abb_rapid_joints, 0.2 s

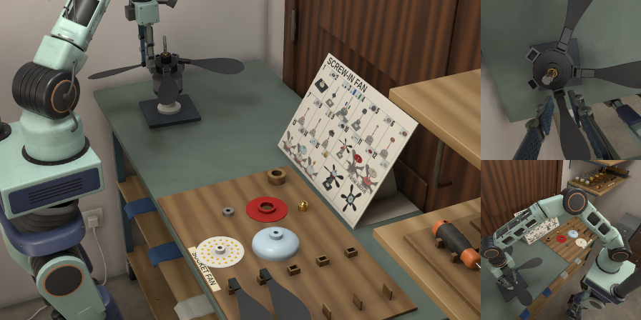R joints -27 45 31 80 -24 61 67, 433 418 200, 0 0 -100, -9 -100 0, 31. Torso joints 434. Base. Camera -299 -1432 1122, 41 73 -54, 87 -49 -1
MoveAbsJ [-27.0,45.3,30.5,80.2,-24.3,61.1,67.0], vmax, fine, tool0;
g_MoveTo 31.3;
Set_torso [434.2];
Set_base [0.0,0.0,0.0];

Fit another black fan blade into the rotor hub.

MoveAbsJ [-26.3,43.0,31.1,79.8,-23.1,63.4,66.3], vmax, fine, tool0;
Set_base [-0.1,0.2,0.0];
